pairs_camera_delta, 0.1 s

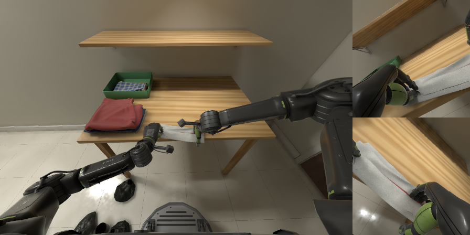R 108 104 612, 0 79 61, 2 -61 79, 68, tips 15 5 125, 22 88 125, 4 88 125, -13 88 121, -28 91 109. L -86 82 641, 15 23 96, 3 97 -24, 0, tips 16 -43 125, 24 -54 127, 3 -45 125, -13 -47 122, -28 -49 110. Base. Head 0 46. Camera 534, 0 -70 -72

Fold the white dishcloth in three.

R: position x=+0 y=-5 z=-5 rotation rx=-0.1 ry=-0.4 rz=+1.0 grip=-13 thumb thumb_x=+0 thumb_y=+10 thumb_z=-1 index index_x=+0 index_y=-12 index_z=+0 middle middle_x=+0 middle_y=-12 middle_z=+0 ring ring_x=+0 ring_y=-12 ring_z=+0 little little_x=+1 little_y=-13 little_z=+0 | L: position x=+0 y=+2 z=+2 rotation rx=-0.3 ry=+0.0 rz=+0.0 thumb thumb_x=+3 thumb_y=-29 thumb_z=-15 index index_x=-4 index_y=+18 index_z=-8 middle middle_x=+2 middle_y=+6 middle_z=-4 ring ring_x=+0 ring_y=-1 ring_z=+0 little little_x=+1 little_y=+0 little_z=+0
